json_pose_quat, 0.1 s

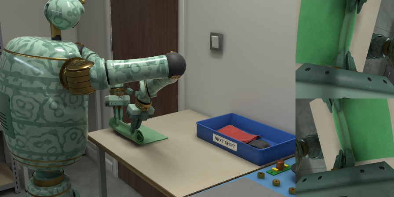R 378 -55 862, -17 32 -93, 98 0 -17, 8. L 377 80 860, -16 -33 -93, -99 -1 17, 9. Base. Camera -459 -1491 1491, 51 81 -28, 84 -54 -2
{"right": {"position": [0.378, -0.055, 0.862], "rotation": [0.177, -0.703, -0.686, -0.054], "gripper": 0.008}, "left": {"position": [0.377, 0.080, 0.860], "rotation": [0.177, 0.707, -0.682, 0.060], "gripper": 0.009}, "base": [0.000, 0.000, 0.000]}

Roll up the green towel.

{"right": {"position": [0.400, -0.055, 0.864], "rotation": [0.253, -0.706, -0.661, 0.025], "gripper": 0.005}, "left": {"position": [0.400, 0.080, 0.863], "rotation": [0.252, 0.707, -0.660, -0.020], "gripper": 0.004}}
